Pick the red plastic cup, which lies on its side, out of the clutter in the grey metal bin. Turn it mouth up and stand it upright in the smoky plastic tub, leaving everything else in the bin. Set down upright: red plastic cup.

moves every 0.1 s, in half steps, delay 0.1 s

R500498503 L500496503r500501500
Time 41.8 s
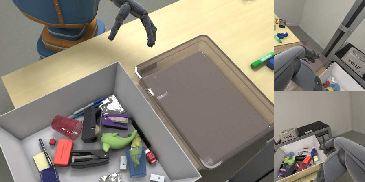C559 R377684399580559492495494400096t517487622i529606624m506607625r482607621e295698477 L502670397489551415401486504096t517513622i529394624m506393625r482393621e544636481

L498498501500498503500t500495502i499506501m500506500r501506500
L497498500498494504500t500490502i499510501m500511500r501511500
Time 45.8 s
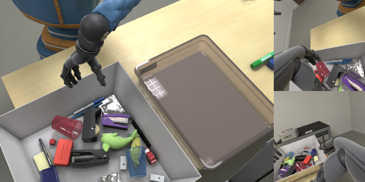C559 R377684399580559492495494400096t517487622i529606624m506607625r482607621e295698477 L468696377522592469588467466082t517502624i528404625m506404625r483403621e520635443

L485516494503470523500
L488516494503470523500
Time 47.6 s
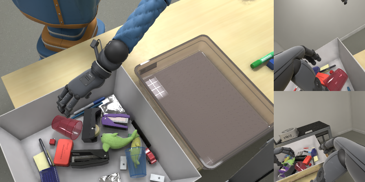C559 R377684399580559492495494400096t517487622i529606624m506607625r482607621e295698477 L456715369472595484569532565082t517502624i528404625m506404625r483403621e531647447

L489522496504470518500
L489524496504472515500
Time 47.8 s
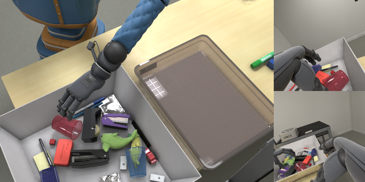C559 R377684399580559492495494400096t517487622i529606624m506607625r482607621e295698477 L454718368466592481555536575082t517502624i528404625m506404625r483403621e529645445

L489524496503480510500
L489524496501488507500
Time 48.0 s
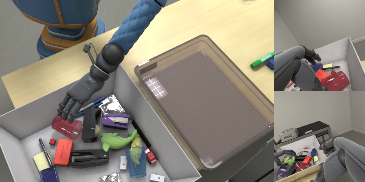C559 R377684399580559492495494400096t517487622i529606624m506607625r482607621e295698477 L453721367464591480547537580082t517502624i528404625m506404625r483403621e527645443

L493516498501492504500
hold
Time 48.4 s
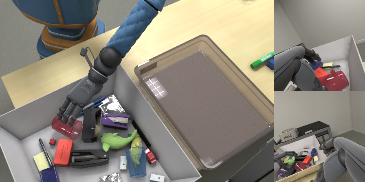C559 R377684399580559492495494400096t517487622i529606624m506607625r482607621e295698477 L452723366463590479544537582082t517502624i528404625m506404625r483403621e526646442

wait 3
L500492503
hold
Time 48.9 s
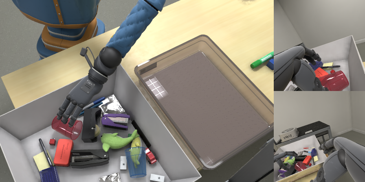C559 R377684399580559492495494400096t517487622i529606624m506607625r482607621e295698477 L452723366463590479544537582082t517502624i528404625m506404625r483403621e526646442

hold
hold
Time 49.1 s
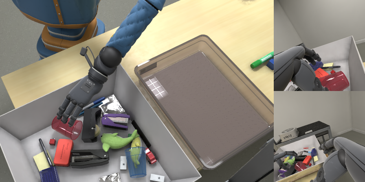C559 R377684399580559492495494400096t517487622i529606624m506607625r482607621e295698477 L452723366463590479544537582082t517502624i528404625m506404625r483403621e526645442

L496508501
L493522498
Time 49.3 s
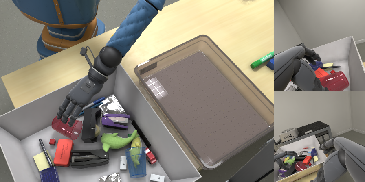C559 R377684399580559492495494400096t517487622i529606624m506607625r482607621e295698477 L452723366463590479544537582082t517502624i528404625m506404625r483403621e526646441

L491540492
L489552489
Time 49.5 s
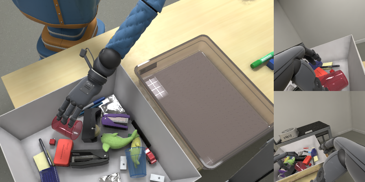C559 R377684399580559492495494400096t517487622i529606624m506607625r482607621e295698477 L451725366463590479544537582082t517502624i528404625m506404625r483403621e526647441

L486554488499498498500
L486548488
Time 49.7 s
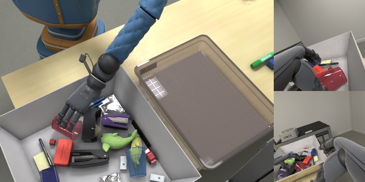C559 R377684399580559492495494400096t517487622i529606624m506607625r482607621e295698477 L450733364463591479544537582082t517502624i528404625m506404625r483403621e523654436

L487536490
L491526495
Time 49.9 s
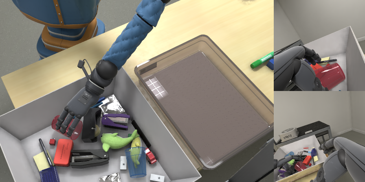C559 R377684399580559492495494400096t517487622i529606624m506607625r482607621e295698477 L449737363464591478544537582082t517502624i528404625m506404625r483403621e522656435

L492520496
L493516498
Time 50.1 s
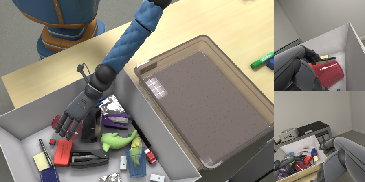C559 R377684399580559492495494400096t517487622i529606624m506607625r482607621e295698477 L447741362464591478544537582082t517502624i528404625m506404625r483403621e521660433

L496508498
hold
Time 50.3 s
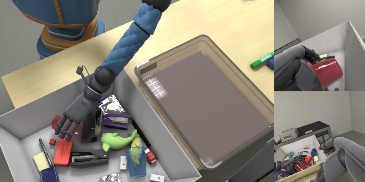C559 R377684399580559492495494400096t517487622i529606624m506607625r482607621e295698477 L447743361464591478544537582082t517502624i528404625m506404625r483403621e521661432

hold
Lt500498500i500503500m500502500r500503500
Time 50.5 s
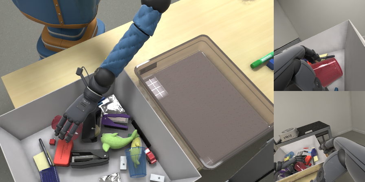C559 R377684399580559492495494400096t517487622i529606624m506607625r482607621e295698477 L447743361464591478544537582082t517502624i528404625m506404625r483404621e521662432

Lt500492500i499508500m500507500r501508500
Lt500488500i499512500m500511500r501512500
Lt500489500i499511500m500511500r501512500
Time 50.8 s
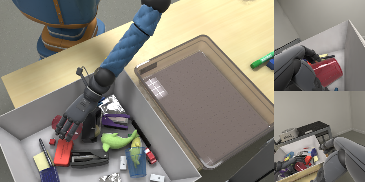C559 R377684399580559492495494400096t517487622i529606624m506607625r482607621e295698477 L447743361464591478544537582069t517496624i527411625m506410625r484411621e521662432

Lt500499500i500501500m500500499r500505500
Lt500496500i500501500m500500499r500501500
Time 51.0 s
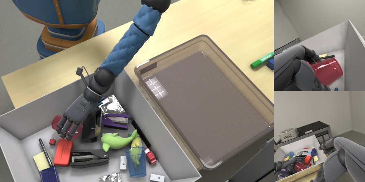C559 R377684399580559492495494400096t517487622i529606624m506607625r482607621e295698477 L447743361464591478544537582061t517493624i527416625m506415625r484415621e521662432

Lt500489500i500504500m500501500r500502500
Lt501484499i499508500m500504500
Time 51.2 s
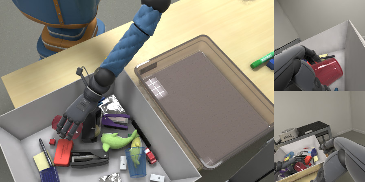C559 R377684399580559492495494400096t517487622i529606624m506607625r482607621e295698477 L447743361464591478544537582061t517492624i527415625m506413624r484415621e521662432

hold
Lt500484498i499510499m500505499
hold
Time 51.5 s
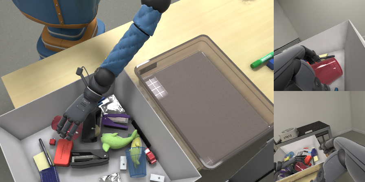C559 R377684399580559492495494400096t517487622i529606624m506607625r482607621e295698477 L447743361464591478544537582059t517490624i527416625m506414625r484414621e521662432

hold
Lt501484499
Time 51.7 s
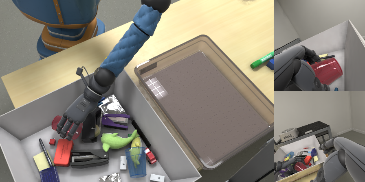C559 R377684399580559492495494400096t517487622i529606624m506607625r482607621e295698477 L447743361464591478544537582058t516490624i527417625m506415624r484414621e521662432

L500494503
L500486503
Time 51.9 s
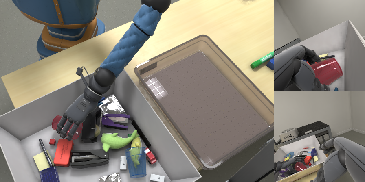C559 R377684399580559492495494400096t517487622i529606624m506607625r482607621e295698477 L447743361464591478544537582058t516490624i527417625m506415624r484414621e521662432

L502474503
L504458505
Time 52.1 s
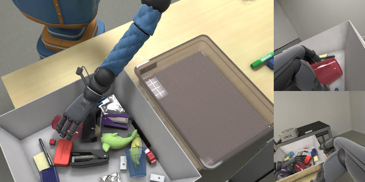C559 R377684399580559492495494400096t517487622i529606624m506607625r482607621e295698477 L447743361464591478544537582058t516490624i527417625m506415624r484414621e521661432

L506444508
L510426510
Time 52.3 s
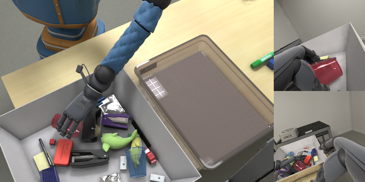C559 R377684399580559492495494400096t517487622i529606624m506607625r482607621e295698477 L448737362464591478543537582058t516490624i527417625m506415624r484414621e522655434

L513414510
L517416509
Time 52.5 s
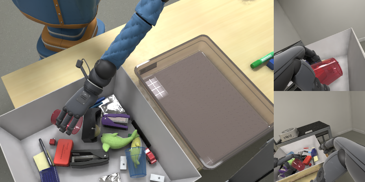C559 R377684399580559493495494400096t517487622i529606624m506607625r482607621e295698477 L449729362464590478543537582058t516490624i527417625m506415624r484414621e523649438

L520426509
L516446508
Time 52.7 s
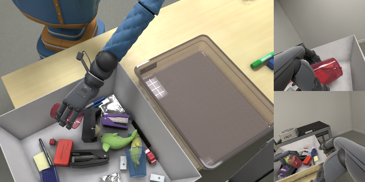C559 R377684399580559492495494400096t517487622i529606624m506607625r482607621e295698477 L450722363464591478543537582058t516490624i527417625m506415624r484414621e524646440

L512464506
L507482502t503484499m500504500
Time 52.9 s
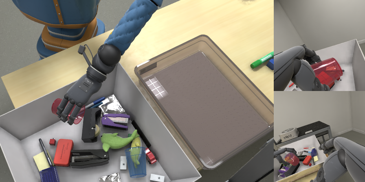C559 R377684399580559492495494400096t517487622i529606624m506607625r482607621e295698477 L452716364464590478543537582058t516490624i527417625m506415624r484414621e525642443

hold
L500496503
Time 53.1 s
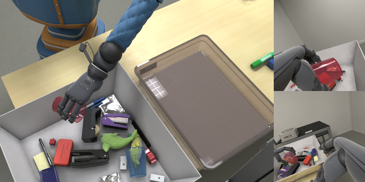C559 R377684399580559492495494400096t517487622i529606624m506607625r482607621e295698477 L453714364464591478544537582058t517491624i527417625m506415624r484415621e526641444

hold
L500494503
